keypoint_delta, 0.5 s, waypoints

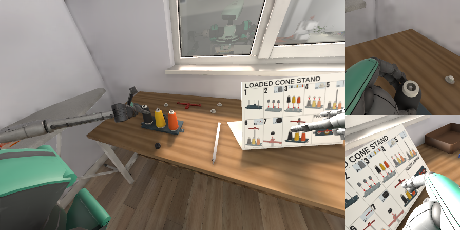R 357 247 233, -22 70 68, 95 -1 31, 96, tips 15 -12 123, 23 106 124, 6 106 125, -10 40 66, -21 39 60. L -202 369 539, 49 71 51, 70 3 -71, 37, tips 16 -20 124, 24 -72 125, 6 -72 125, -10 -43 56, -22 -42 51. Base. Head 33 28. Camera 484, -7 61 79, 99 11 0

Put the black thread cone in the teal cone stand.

R500500500t500500500i500500500m500500500r499500501l500499500 L500515500490501511511501489t501477494i499511498m499510497r500500500l501501501
